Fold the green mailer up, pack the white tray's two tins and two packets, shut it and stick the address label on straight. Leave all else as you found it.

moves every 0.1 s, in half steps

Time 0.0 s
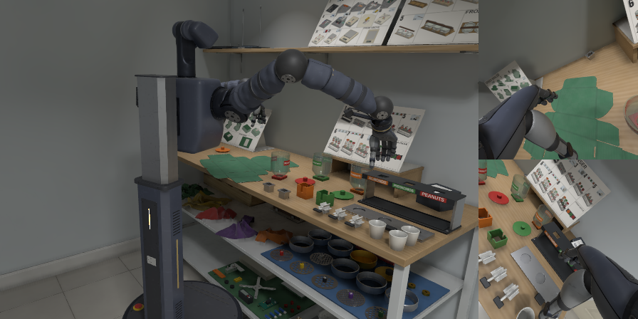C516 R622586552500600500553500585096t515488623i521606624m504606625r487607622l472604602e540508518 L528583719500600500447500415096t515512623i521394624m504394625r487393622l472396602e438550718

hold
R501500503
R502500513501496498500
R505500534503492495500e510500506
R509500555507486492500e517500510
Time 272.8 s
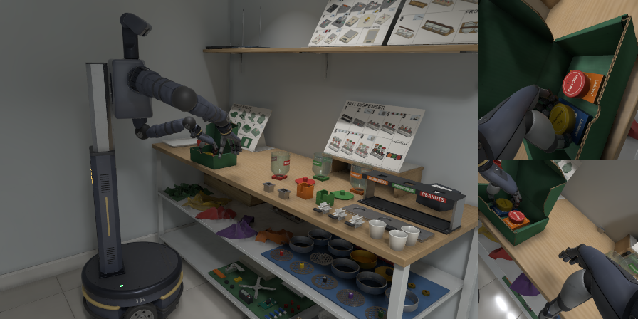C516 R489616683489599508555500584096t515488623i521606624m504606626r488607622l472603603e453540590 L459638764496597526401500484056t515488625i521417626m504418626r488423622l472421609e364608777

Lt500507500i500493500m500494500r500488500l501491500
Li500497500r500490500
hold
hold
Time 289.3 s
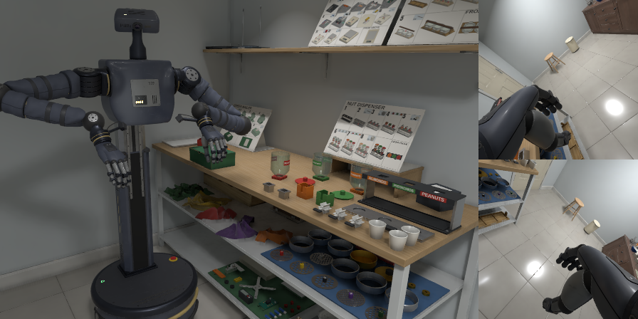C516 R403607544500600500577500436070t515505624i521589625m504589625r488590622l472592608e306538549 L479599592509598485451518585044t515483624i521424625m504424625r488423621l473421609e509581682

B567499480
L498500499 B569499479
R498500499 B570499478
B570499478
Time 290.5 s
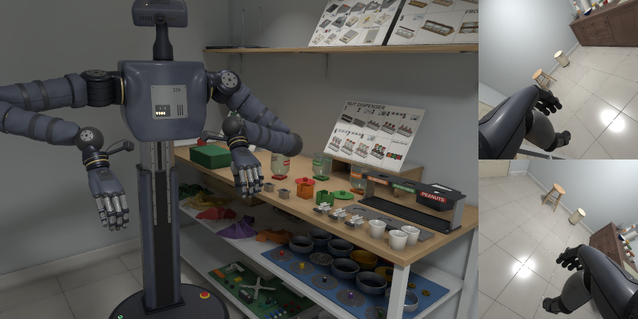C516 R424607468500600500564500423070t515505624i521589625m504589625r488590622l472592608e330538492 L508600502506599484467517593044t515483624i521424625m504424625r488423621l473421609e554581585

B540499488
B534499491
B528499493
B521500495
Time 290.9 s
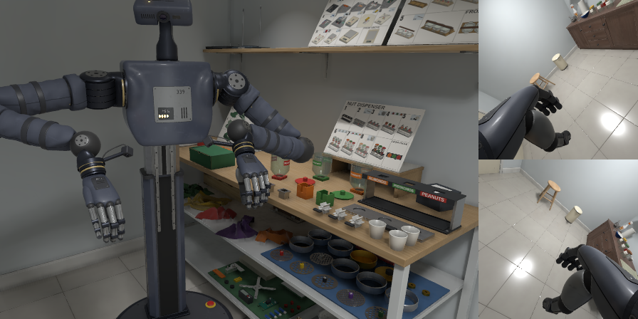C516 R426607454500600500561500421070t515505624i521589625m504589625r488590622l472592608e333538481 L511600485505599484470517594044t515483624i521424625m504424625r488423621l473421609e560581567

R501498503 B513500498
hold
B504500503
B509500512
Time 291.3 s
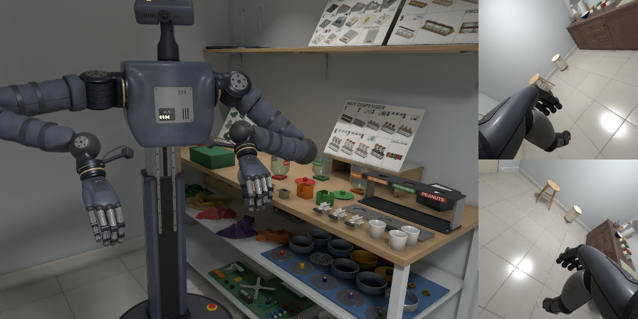C516 R428607451500600500561500421070t515505624i521589625m504589625r488590622l472592608e334538477 L512599482505598483470517594044t515483624i521424625m504424625r488423621l473421609e562581563

B516500523
L506504494 B524500534
B531501544
R505502499 B537502554
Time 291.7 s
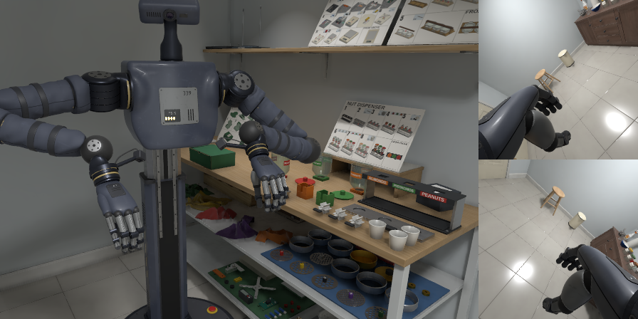C516 R443607441500600500569500427070t515505624i521589625m504589625r488590622l472592608e348538458 L525599480507598484461517591044t515483624i521424625m504424625r488423621l473421609e566581566

L503500502 B543502560
B548502564
B551503570
B553504576
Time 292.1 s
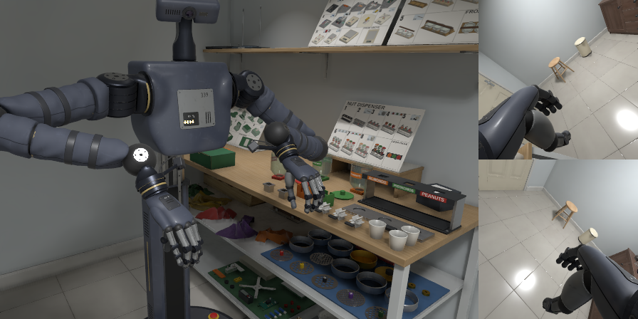C516 R479607426500600500582500442070t515505624i521589625m504589625r488590622l472592608e382538424 L551599480510598486444517581044t515483624i521424625m504424625r488423621l473421609e574581573

L502502501500498500500 B556504577
R503498502 B557504577
B556504577
B554504576
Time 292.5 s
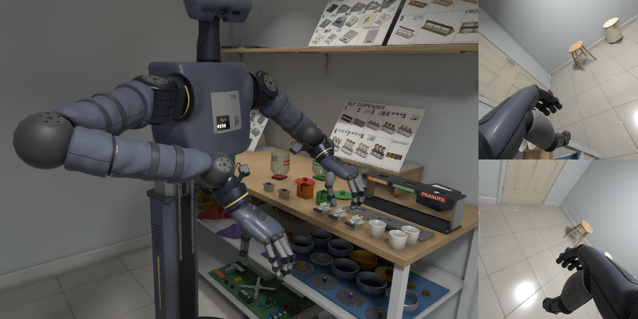C516 R525607418500600500593500463070t515505624i521589625m504589625r488590622l472592608e431538392 L582600488513598489426517565044t515483624i521424625m504424625r488423621l473421609e582581583

B552504571
R498498503 B549503566
B545503560
B539503554
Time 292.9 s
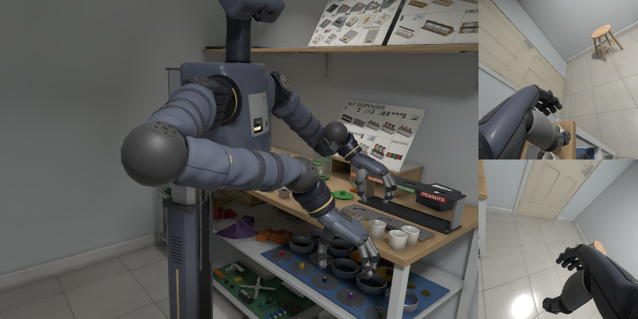C516 R565607420500600500599500484070t515505624i521589625m504589625r488590622l472592608e479538375 L606600500515598491414517548044t515483624i521424625m504424625r488423621l473421609e586581593

B533502545
B527502534
B520501526
R496498500 L497498498 B512501516
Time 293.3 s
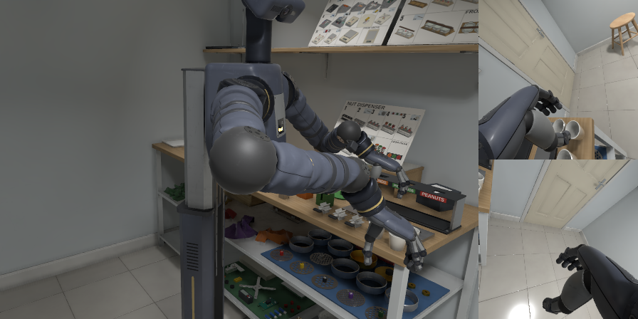C516 R588607425500600500600500496070t515505624i521589625m504589625r488590622l472592608e507538370 L619600509516599493409517537044t515483624i521424625m504424625r488423621l473421609e588581599

R494498499 L497498498500502500500
R494498499 Le506492501
hold
L500498500
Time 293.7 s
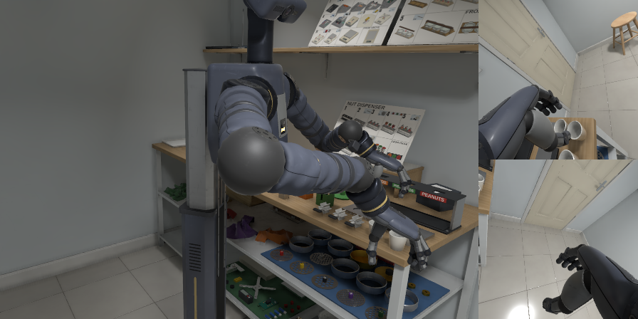C516 R588607425500600500600500496070t515505624i521589625m504589625r488590622l472592608e509538370 L619599510516598493409517537044t515483624i521424625m504424625r488423621l473421609e589580600

hold
hold
hold
hold
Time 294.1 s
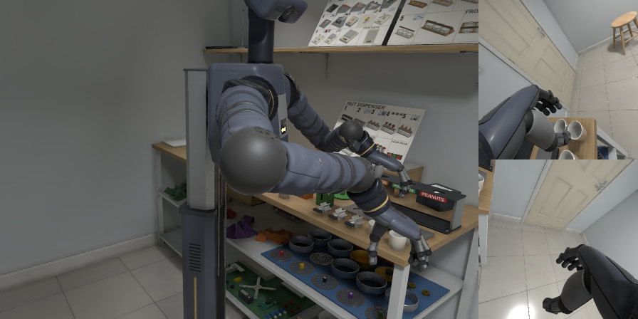C516 R589607425500600500600500496070t515505624i521589625m504589625r488590622l472592608e509538370 L620600510516599493409517537044t515483624i521424625m504424625r488423621l473421609e589580600

L521496536501492498500
L546494572501484498500
L554494586501482498500
L554492586500482496500
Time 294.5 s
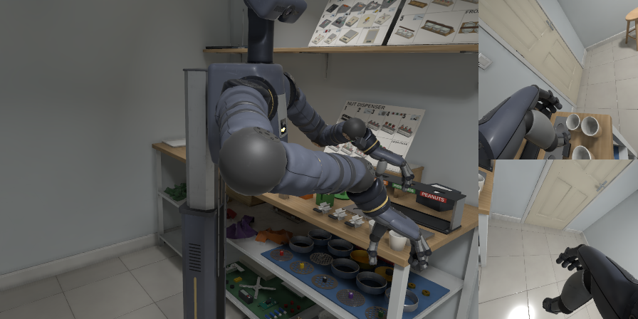C516 R589607425500600500600500497070t515505624i521589625m504589625r488590622l472592608e509538370 L628598522517598496406518528044t515483624i521424625m504424625r488423621l473421609e586574610

L553492583500482496500e477444561
L551492582501482498500
L553490583502482497500
L553492583502482497500
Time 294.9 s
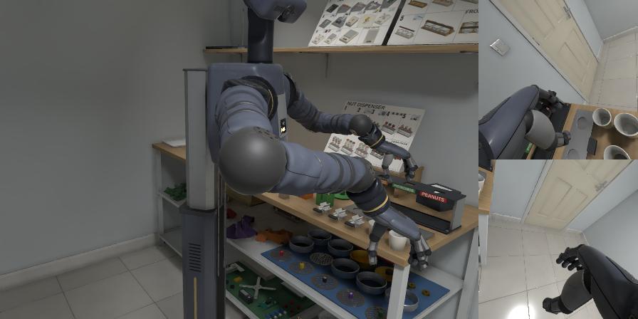C516 R589607425500600500600500497070t515505624i521589625m504589625r488590622l472592608e509538370 L640597541520598499403520515044t515483624i521424625m504424625r488423621l473421609e580562623

L553492583501482498500
L553492583500482496500
L553492583500482496500
L551492582502482497500
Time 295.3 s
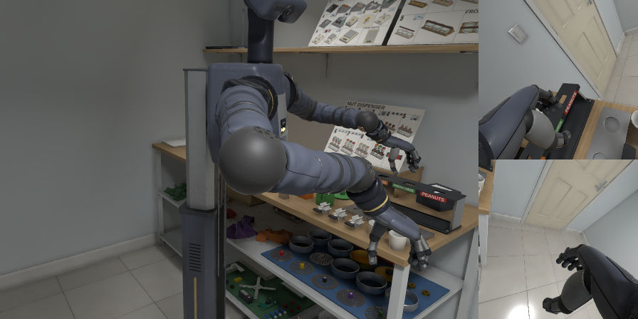C516 R589607425500600500600500497070t515505624i521589625m504589625r488590622l472592608e509538370 L652595560522597502403522502044t515483624i521424625m504424625r488423621l473421609e576552630

L552494580502482497500
L557496581502482497500
L561500576501482498500
L566502572501484498500
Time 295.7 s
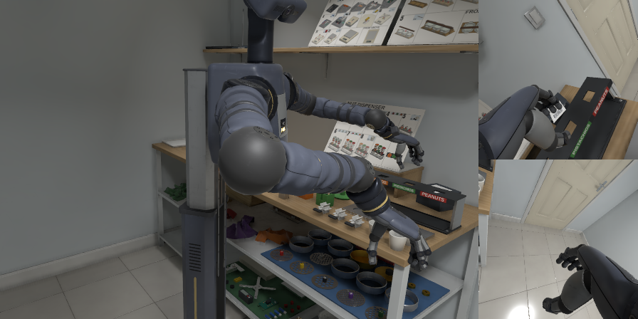C516 R589607425500600500600500497070t515505624i521589625m504589625r488590622l472592608e509538370 L664594577523597506404524489044t515483624i521424625m504424625r488423621l473421609e574548632

L570508566502486497500
L575512561500486496500e523522481
L576514560500486496500
L577516558502488497500
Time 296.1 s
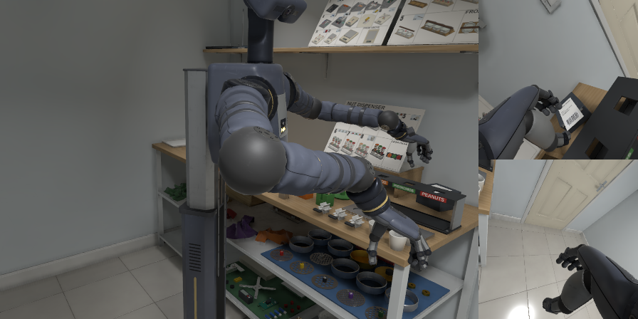C516 R589607425500600500600500497070t515505624i521589625m504589625r488590622l472592608e509538370 L681596592524597509406526479044t515483624i521424625m504424625r488423621l473421609e578552628

L575524554502488497500
L569532548501488498500
L544540531
L517542510501498498500
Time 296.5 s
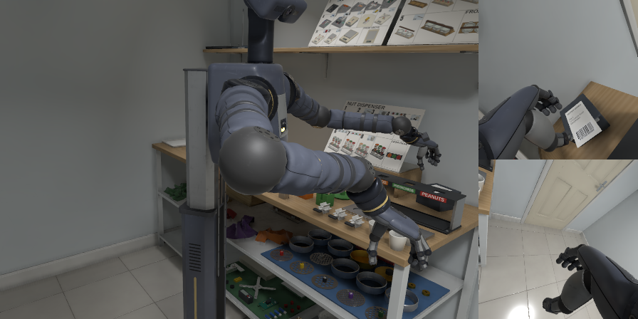C516 R589607425500600500600500497070t515505624i521589625m504589625r488590622l472592608e509538370 L695603602524596511408526472044t515483624i521424625m504424625r488423621l473421609e585559621

L502526501
L498508499
L498500499501500498500
hold
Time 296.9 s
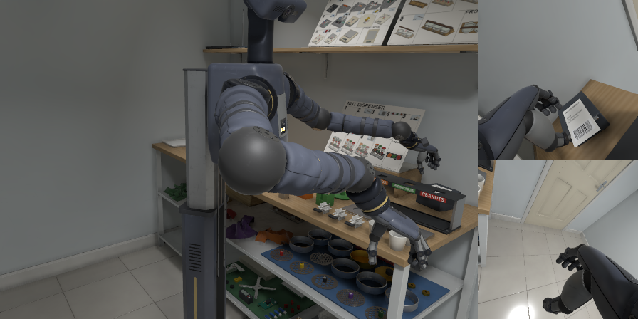C516 R589607425500600500600500497070t515505624i521589625m504589625r488590622l472592608e509538370 L695607603525596512408527472044t515483624i521424625m504424625r488423621l473421609e585561620

hold
L502526497502500497500
L501552494504500493500
L500562493502500492500
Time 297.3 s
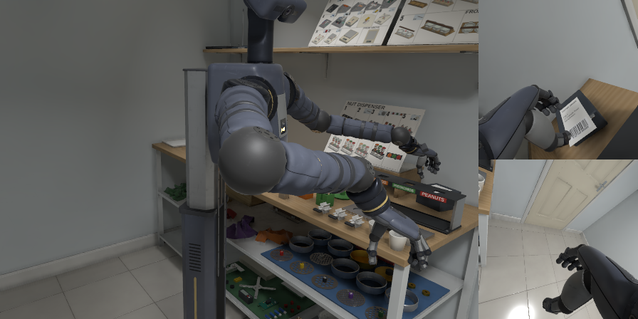C516 R589607425500600500600500497070t515505624i521589625m504589625r488590622l472592608e509538370 L695612602527595513409530472044t515483624i521424625m504424625r488423621l473421609e585564618

L500556496503500490500
L499544497504500493500
L499528497503500495500
L498522499501500494500e498508496
